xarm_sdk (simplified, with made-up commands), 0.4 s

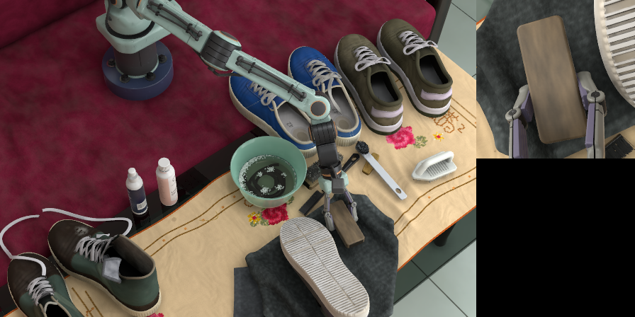R 626 98 50, 56 -13 -82, -26 -97 -2, 41. Camera 1095 -542 1412, -44 34 -83, 61 79 0
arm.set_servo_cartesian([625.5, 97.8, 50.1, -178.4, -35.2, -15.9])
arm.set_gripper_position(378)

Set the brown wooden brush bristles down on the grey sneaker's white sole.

arm.set_servo_cartesian([631.6, 72.6, 139.7, -177.9, -43.8, -15.2])
arm.set_gripper_position(291)
